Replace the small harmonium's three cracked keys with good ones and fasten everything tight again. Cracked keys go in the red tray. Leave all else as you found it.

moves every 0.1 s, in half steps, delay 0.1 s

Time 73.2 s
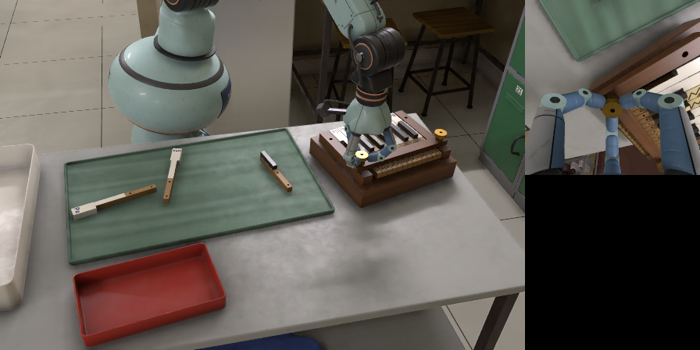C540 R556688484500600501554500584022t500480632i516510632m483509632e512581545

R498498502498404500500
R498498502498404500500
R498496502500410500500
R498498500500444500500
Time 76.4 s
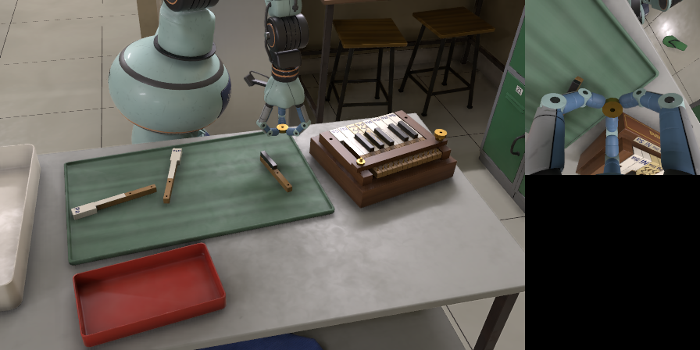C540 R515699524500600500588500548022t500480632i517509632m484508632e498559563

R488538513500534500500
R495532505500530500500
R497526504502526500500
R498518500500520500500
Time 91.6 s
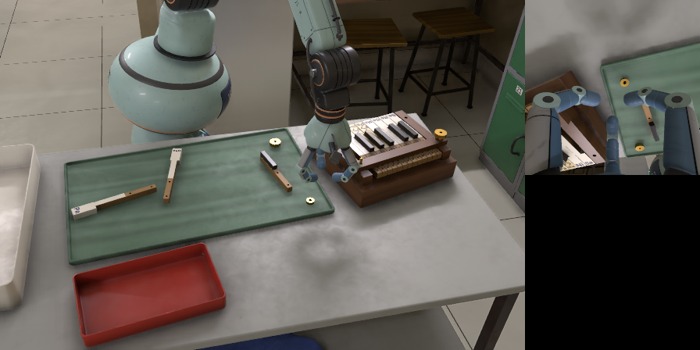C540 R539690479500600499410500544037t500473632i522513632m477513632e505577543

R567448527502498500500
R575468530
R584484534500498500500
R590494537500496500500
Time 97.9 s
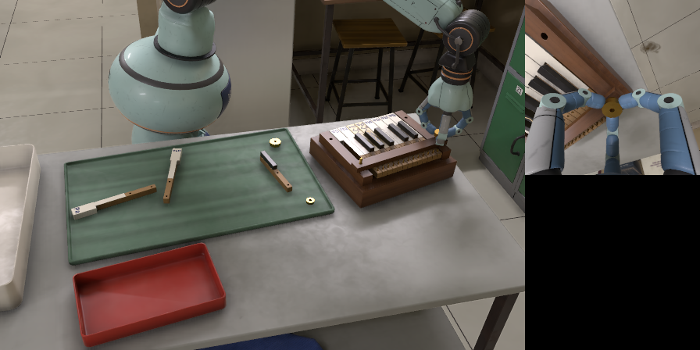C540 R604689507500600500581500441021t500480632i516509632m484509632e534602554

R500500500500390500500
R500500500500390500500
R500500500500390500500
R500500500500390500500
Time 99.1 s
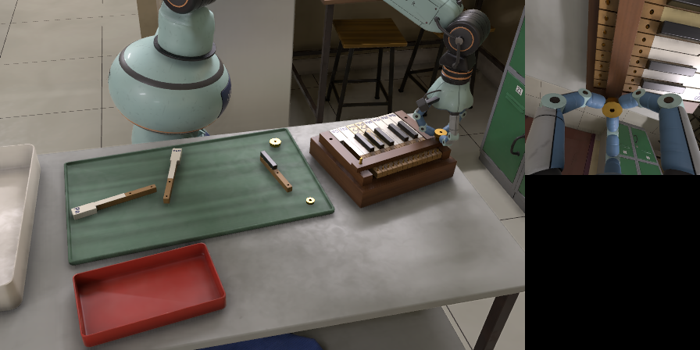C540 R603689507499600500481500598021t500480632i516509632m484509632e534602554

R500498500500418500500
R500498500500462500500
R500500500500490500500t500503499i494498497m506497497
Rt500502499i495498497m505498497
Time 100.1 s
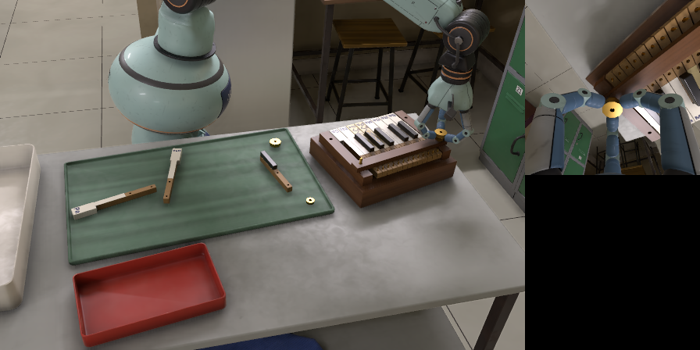C540 R603689507500600500431500573025t500479632i517510632m483510633e534602554

R500500500500570500500t500499500m499501500
R500500500500594500500
R502500500500602500500i501501500m499500500
R502500500500602500500
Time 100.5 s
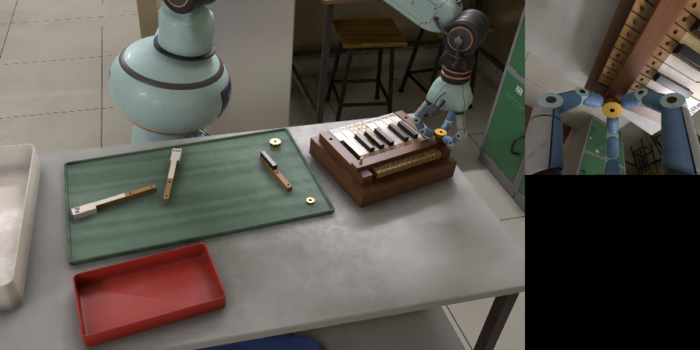C540 R603689507500600500480500598028t500477632i518511632m481511633e534602554

R500500500500600500500i502501500
R500500500500604500500
R500500500500604500500t500499501
R500500500500602500500
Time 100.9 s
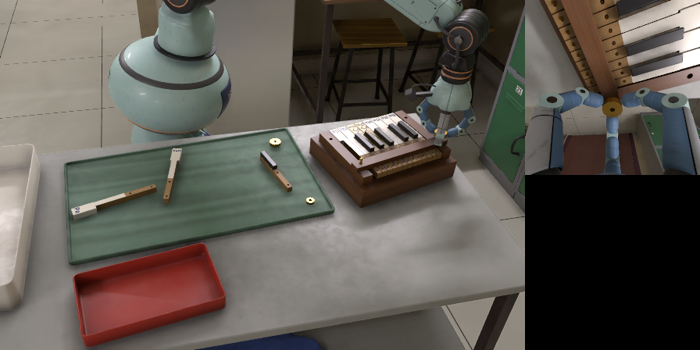C540 R604689507500600500546500589030t500477632i520512632m480511633e534602554

R500500500500600500500
R500500500502602500500
R500500500502604500500
R500500498500604500500
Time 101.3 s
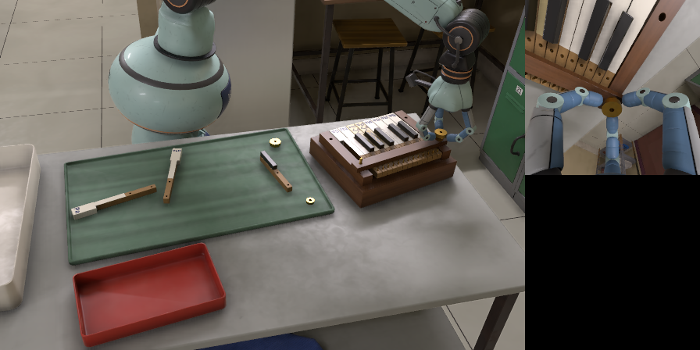C540 R604689507500600500598500521031t500476633i520512632m480511633e534602554

R500500498500602500500
R500500500500602500500
R500500500500600500500
R500500500500602500500
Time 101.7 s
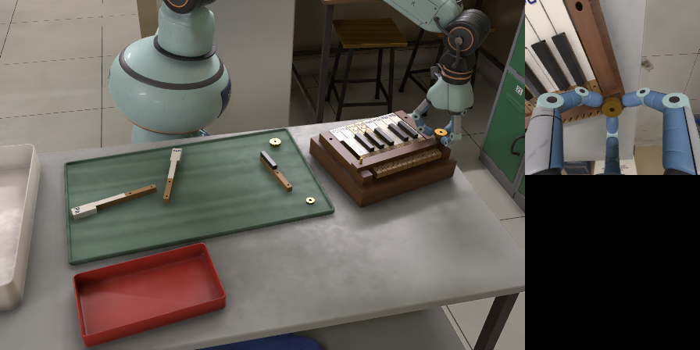C540 R604689507500600500584500446031t500476633i520512632m480511633e534602554

R500500500500602500500
R500500500500600500500
R498500500500600500500
R498500500500602500500
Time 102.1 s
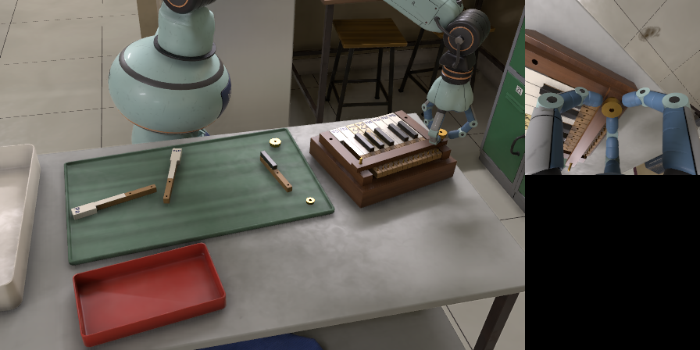C540 R604689507500600500532500405031t500476633i520512632m480511633e534602554

R500500500500602500500
R500500500500602500500
R500500500500602500500
R500500500500600500500
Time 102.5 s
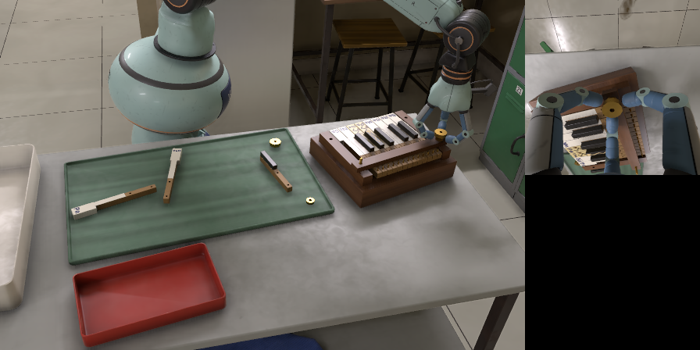C540 R603689507500600500456500410031t500476633i520512632m480511633e534602554

R500500500500602500500
R500500500498602500500
R500500500498602500500
R500500502500602500500
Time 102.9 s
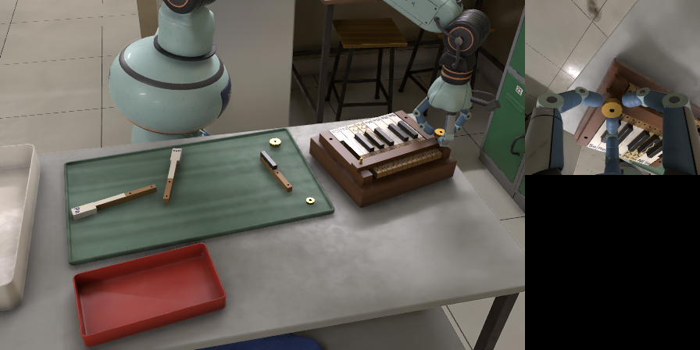C540 R603689507500600500405500467031t500476633i520512632m480511633e534602554

R500500502500604500500
R500500500500578500500
R500500500500538500500
hold
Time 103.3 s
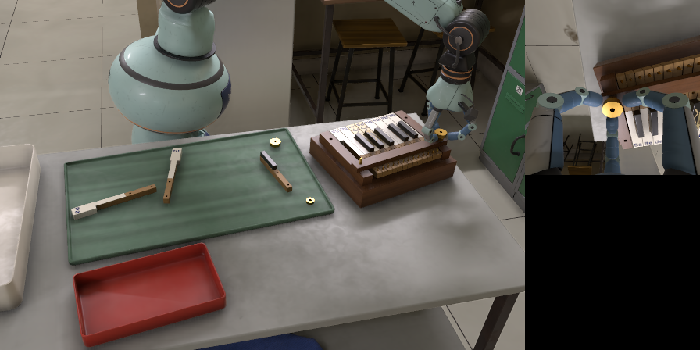C540 R603689507500600500408500539031t500476633i520512632m480511633e534602554

hold
Rt500505500i496498500m505498500
R500500500500496500500
R500500500500492500500t500505500i496498500m505498500
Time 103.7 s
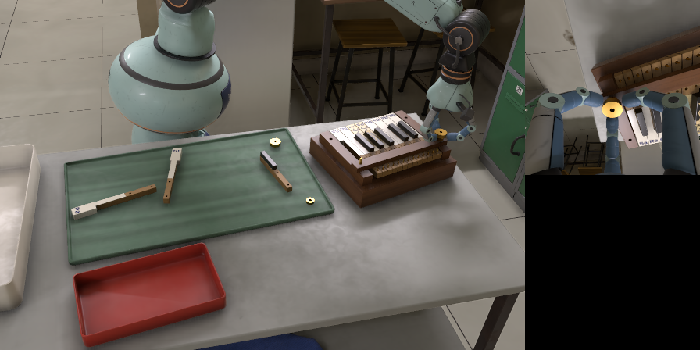C540 R603689507500600500408500539025t500480633i518511633m483510633e534602554

R500500500500482500500t500499500i496497500m500500499
R500500500500450500500t500500499i498499499m503498498
R500500498500416500500t500503498i496497497m505497497
R500500498500400500500t500504498m506497497
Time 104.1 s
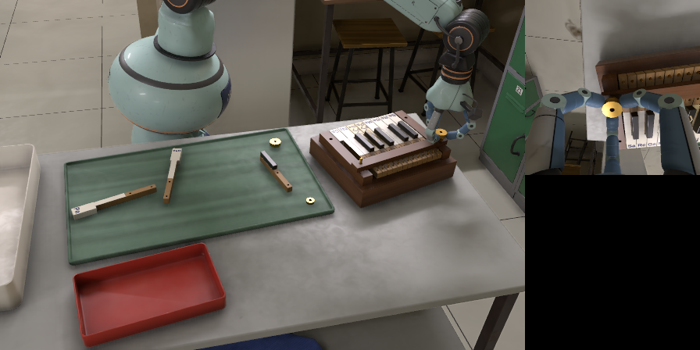C540 R603689507500600500401500512023t500480633i516510633m483510633e534602554

R500500500500400500500i496497497m506497497
R500498500500398500500t500503498
R500498498500396500500
R500500498500398500500
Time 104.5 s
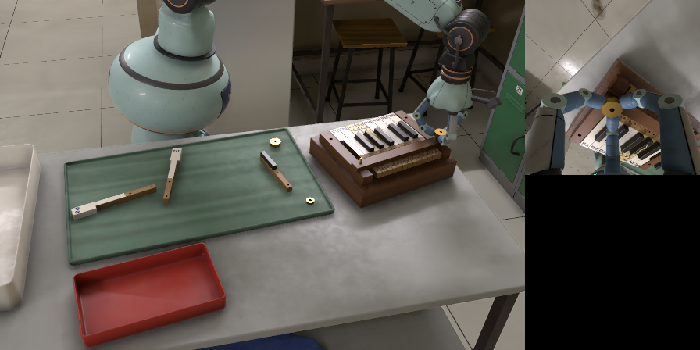C540 R603689507500600500427500432022t500480632i516510632m484509633e534602554

R502500500500400500500
R502498500500398500500
R500498500500398500500
R500500500500396500500
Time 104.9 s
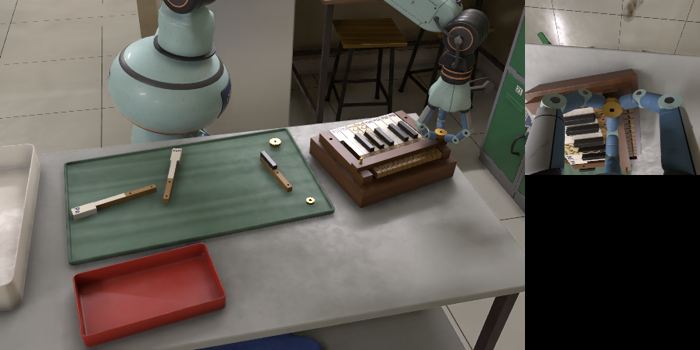C540 R603689507500600500495500400022t500481632i516510632m484509633e534602554

R502500500500398500500
R502498500500398500500
R500498500500398500500
R500500500500398500500
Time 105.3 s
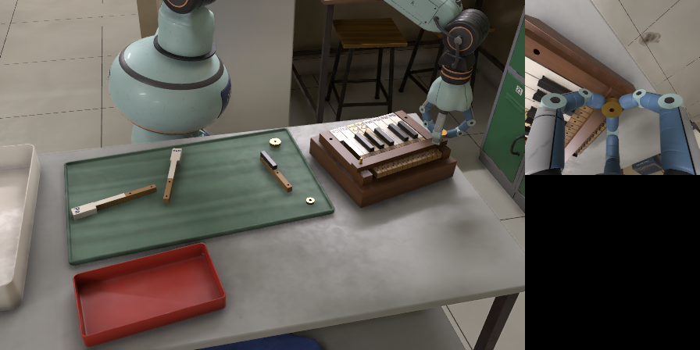C540 R604689507500600500559500420022t500480632i516510632m484509633e534602554

R500500500500398500500
R500498500500398502500
R500498502500398502500
R500500502500396500500
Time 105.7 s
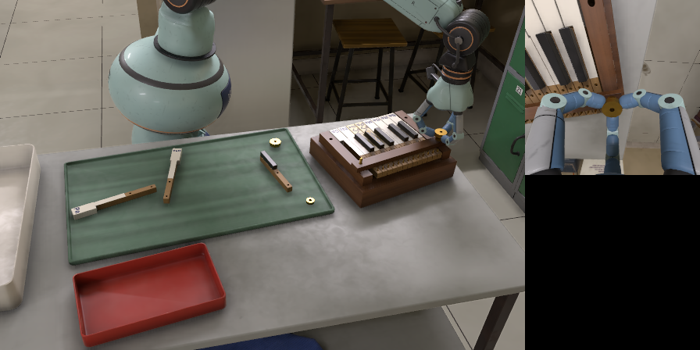C540 R604689507500600500600500495022t500480632i516510632m484509633e534602554

R500500500500400500500
R500498500500398500500
R500498500500398500500
R500498500500398500500i496496497m504496497
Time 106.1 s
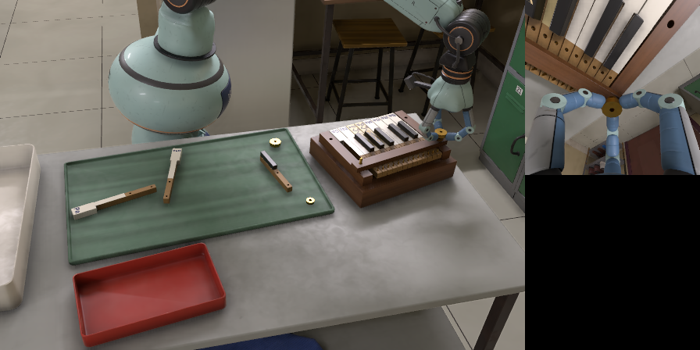C540 R604689507500600500581500558022t500480632i516510632m484509633e534602554

R500500500500396500500
R498500500500398500500
R498498500500398500500
R498498500500398500500
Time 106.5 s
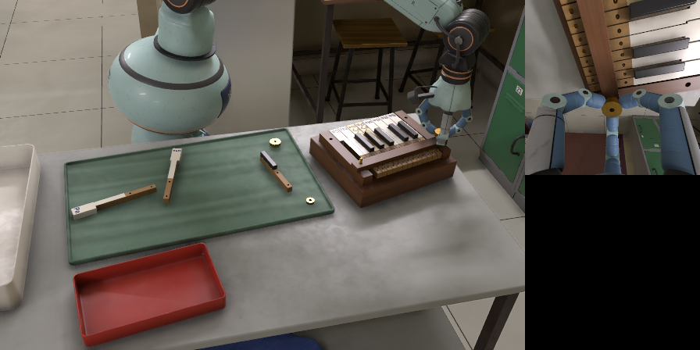C540 R604689507500600500506500600022t500480632i516509632m484509632e534602554

R500498500500398500500
R500500498500398500500
R500500498500404500500
R500498498498442500500
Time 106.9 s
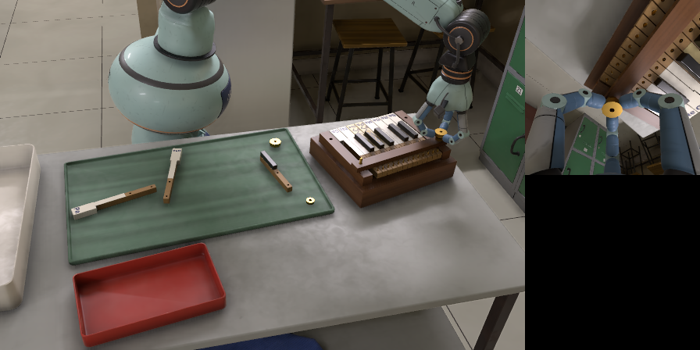C540 R603689507500600500443499582022t500480632i516509632m484509632e534602554

hold
R500500500500498500500
hold
Rt500502499i497497498m504498498
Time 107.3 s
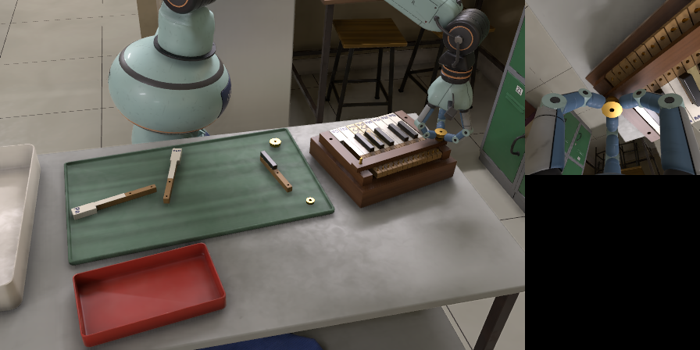C540 R603689507500600500429500571022t500480632i516509632m484509632e534602554

Rt500501499i499499499m501499499
R500498500500504500500t500499500i501501500m499500500
R500498500500508500500t500497500i503502500m497501500
R500500500500518500500t500497500m497501500
R500500500500550500500
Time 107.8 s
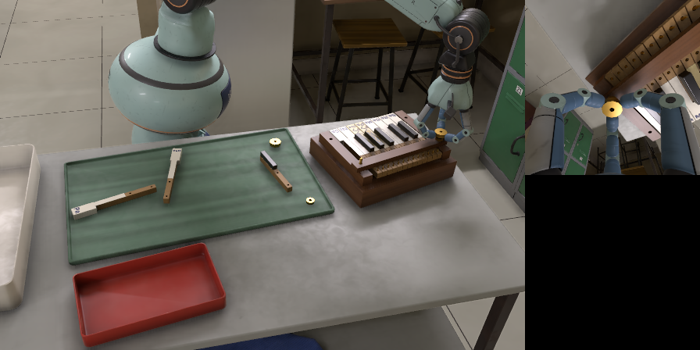C540 R603689507500600500432500573025t500479632i518510632m482510633e534602554

R500500500500584500500m498501500
R500500500500600500500i501500500m499501500
R500500500500602500500
R500500500500602500500
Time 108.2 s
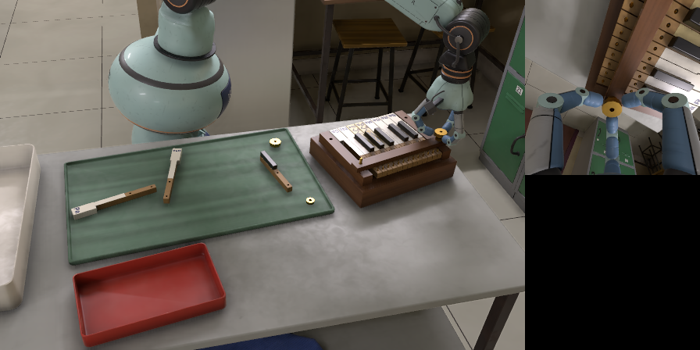C540 R603689507500600500479500598030t500477632i519511632m480511633e534602554

R500500500500604500500
R500500500500604500500
R500500500500600500500
R500500500500602500500
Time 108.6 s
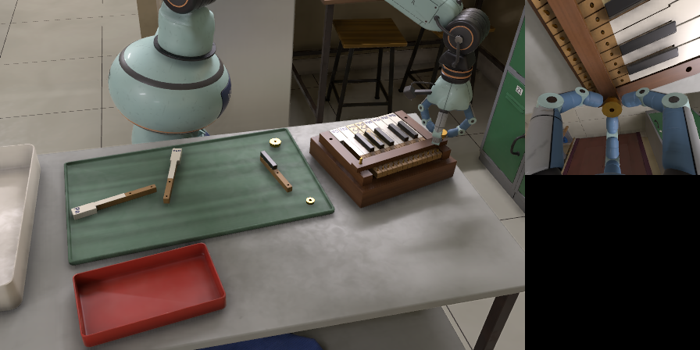C540 R603689507500600500562500578030t500477632i520511632m480511633e534602554

R500502500500602500500
R502502500500602498500
R502500498500602498500
R500498498500602500500
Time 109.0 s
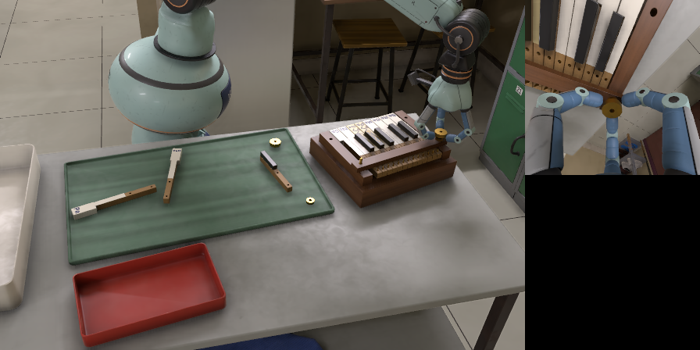C540 R604689507500600500598500522030t500477632i520511632m480511633e534602554

R498500500500604500500
R500500500500602500500
R500500500500600500500
R500500500500602500500
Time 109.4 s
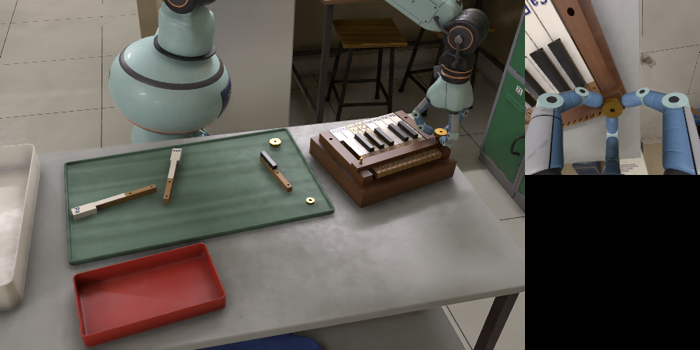C540 R604689507500600500579500439030t500477632i520511632m480511633e534602554

R500500500500602498500
R498500500500600498500
R498500498500602500500
R500500498500602500500
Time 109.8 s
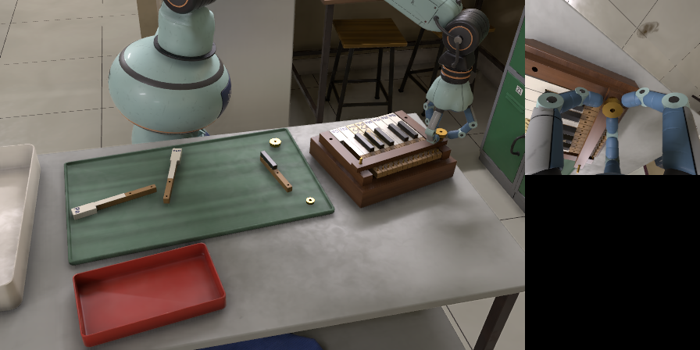C540 R603689507500600500514500401030t500477632i520511632m480511633e534602554

R500500500500604500500
R500500502500602500500
R500500502500602500500
R500500500500600500500
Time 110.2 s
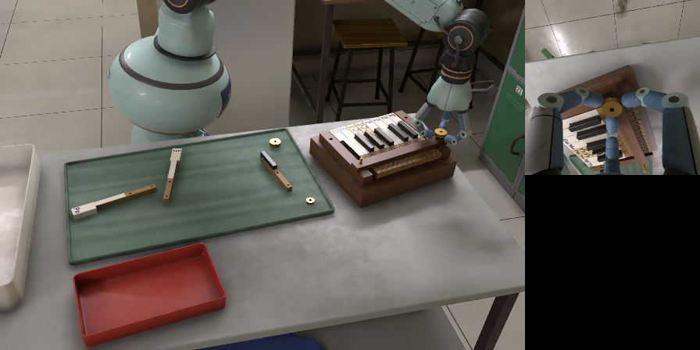C540 R603689507500600500439500420030t500477632i520511632m480511633e534602554

R500500500500602500500
R498500500500604500500
R500500500500604500500
R500500500500600500500
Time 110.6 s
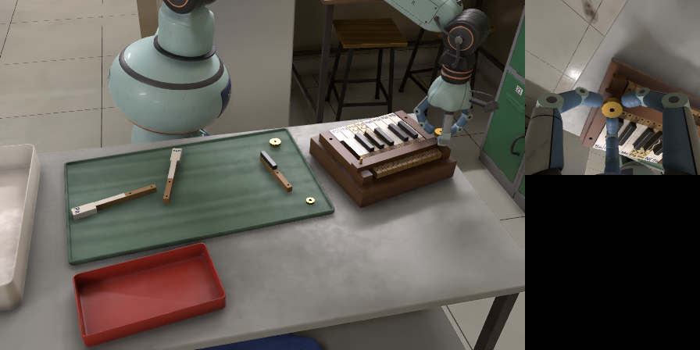C540 R603689507500600500401500486030t500477632i520511632m480511633e534602554

R500500502500594500500
R500500502500560500500
hold
R500500500
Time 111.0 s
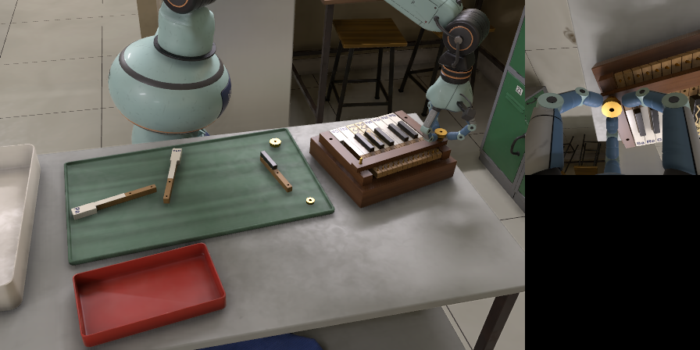C540 R603689507500600500408500540030t500477632i520511632m480511633e534602554

hold
Rt500505501i496498501m505498500
hold
R500500500500498500500t500505500i496498500m505498500
R500500500500492500500t500499499i495497499m505497499
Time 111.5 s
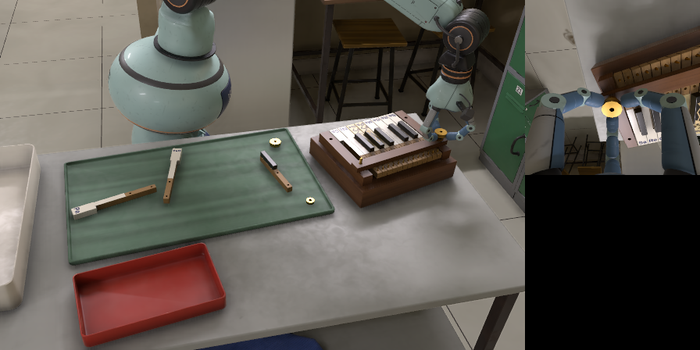C540 R603689507500600500408500540025t500479633i518510633m483510633e534602554

R500500500500482500500t500501498i497498498m502498498
R500500500500450500500t500504497i495497496m505497496
R500500500500416500500i495497496
R500500500500402500500
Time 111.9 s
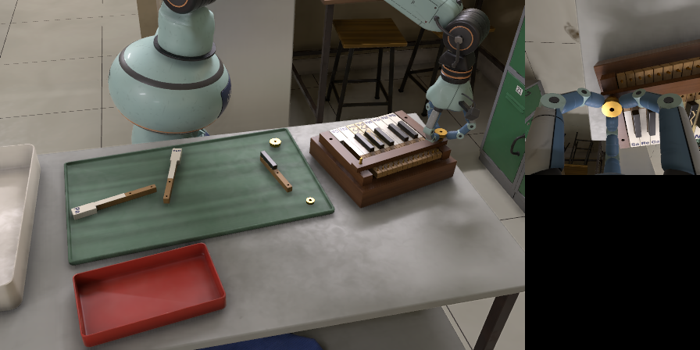C540 R603689507499600500401499512022t500479632i516509632m484509632e534602554

R500500500500398500500
R500500500500396498500
R500498500500398498500
R500498500500398500500
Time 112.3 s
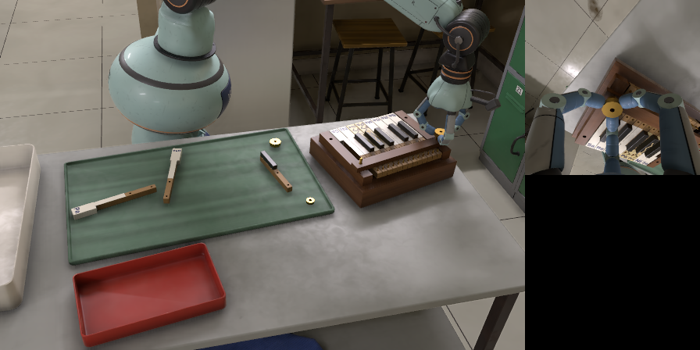C540 R603689507500600500415500447022t500480632i516509632m484509632e534602554

R500500500500398500500
R500500500500400500500
R500498500500400500500
R500498500500400500500
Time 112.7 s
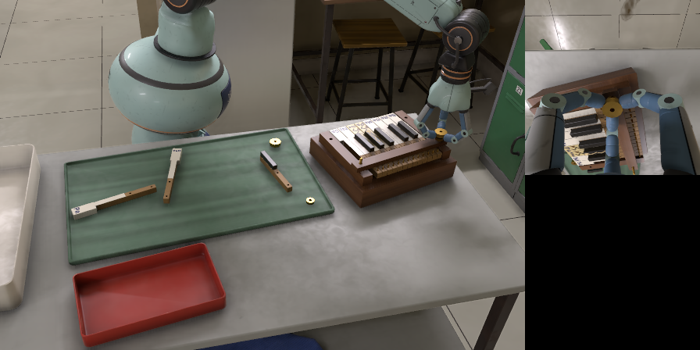C540 R603689507500600500477500403022t500480632i516509632m484509632e534602554

R500500500500398500500
R500500500500398500500
R502498500500398500500
R502498500500398500500
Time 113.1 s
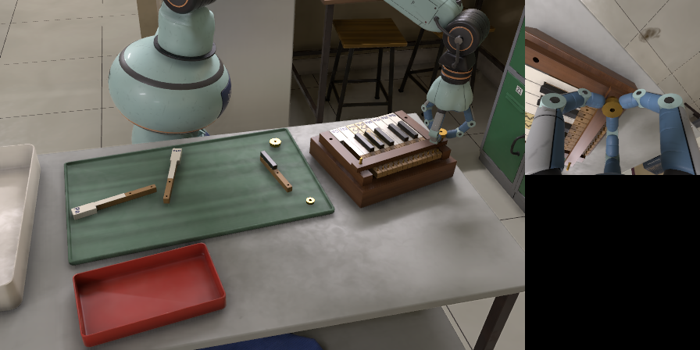C540 R603689507500600500551500414022t500480632i516510632m484509632e534602554

R500500500500398500500
R500500502500398500500
R500498502500396500500
R500498500500398500500i496496497m506497497
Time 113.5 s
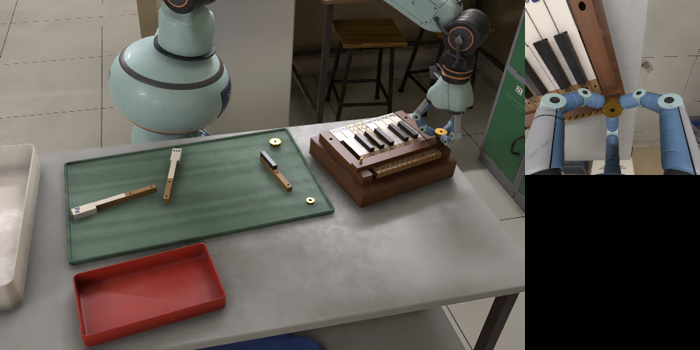C540 R604689507500600500597500475022t500480632i516510632m484509632e534602554

R500500500500398500500
R500500502500398500500
R500498502500398500500
R500498502500398500500
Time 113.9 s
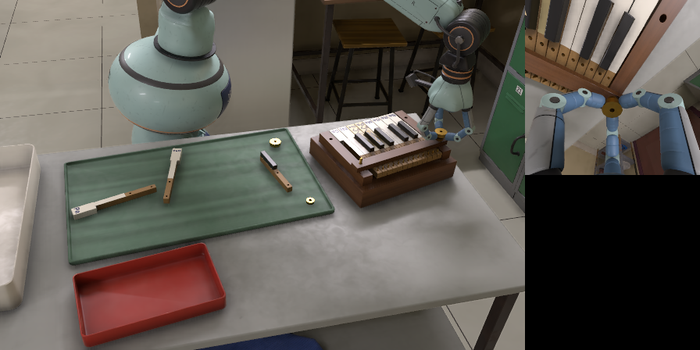C540 R604689507500600500586500550022t500480632i516509632m484509632e534602554

R500500500500396500500
R498500500500396500500
R498498500500398500500
R498498500500400500500
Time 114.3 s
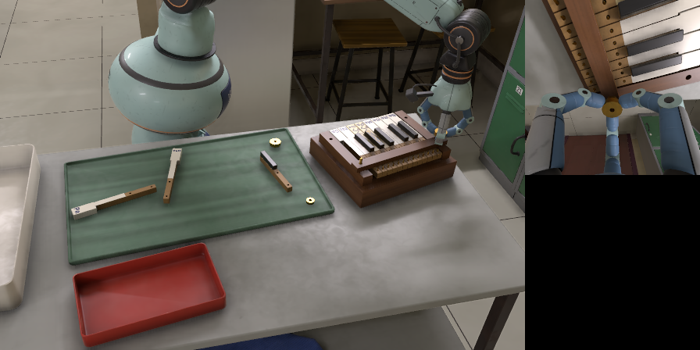C540 R604689507500600500526500597022t500480632i516509632m484509632e534602554

R498500500500400498500
R498500500500398498500
R498498500498404500500
R500500500498440500500
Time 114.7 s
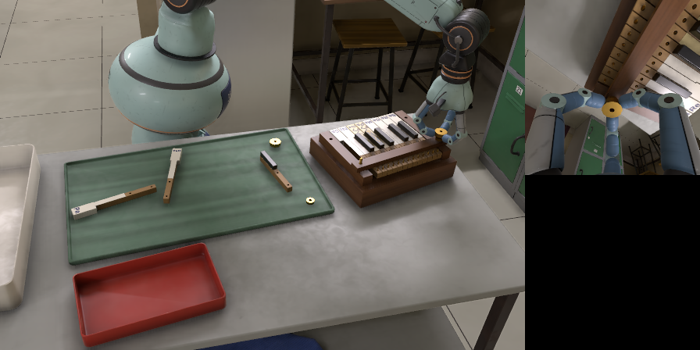C540 R603689507500600500451500587022t500480632i516509632m484509632e534602554

R500500500500480500500
hold
hold
R500500500500502500500t500502499i497497498m504498497
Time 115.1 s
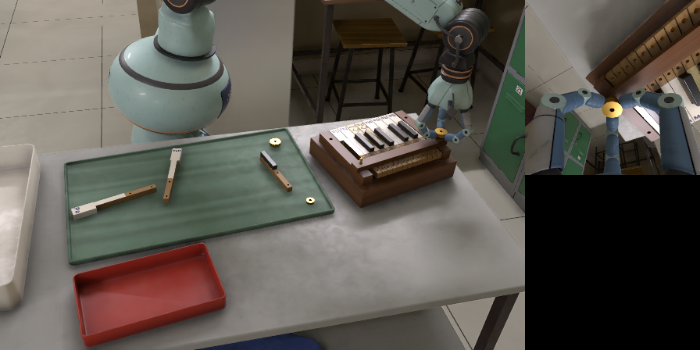C540 R603689507500600500429500571022t500480632i516509632m484509632e534602554

R500500500500504500500t500501499i499499499m501499499
R500500500500508500500t500499500i501501500m499500500
R500500500500518500500t500497500i503502500m497502500
R500500500500550500500t500497500
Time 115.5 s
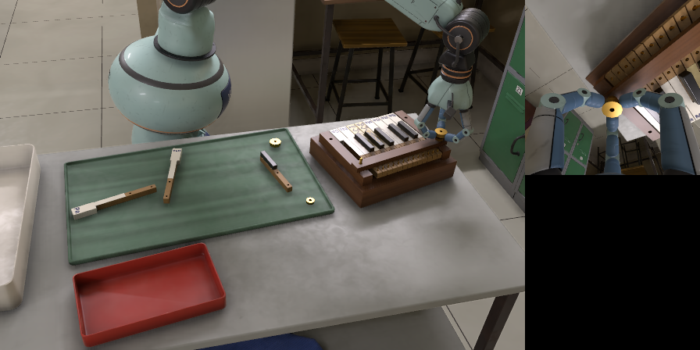C540 R603689507500600500432500573024t500479632i517509632m484509632e534601554

R500500500500584500500
R500500500500598500500i501501500m498501500
R500500500500602500500
R500500500500602500500
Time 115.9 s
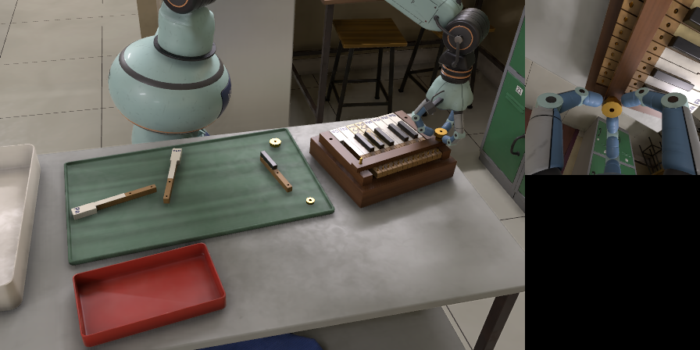C540 R603689507500600500489500599030t500476632i520511632m481511632e534601554

R502500500500602500500t500501500
R502500500500602500500
R500500500500602500500i500501500
R500500500500602500500
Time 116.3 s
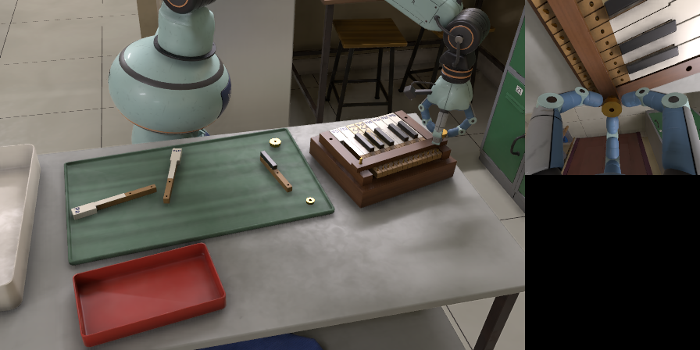C540 R604689507500600500563500578030t500477632i520511632m480511632e534602554

R500500498500602500500
R500500498502604498500
R500500500500602498500
R500498500500600500500
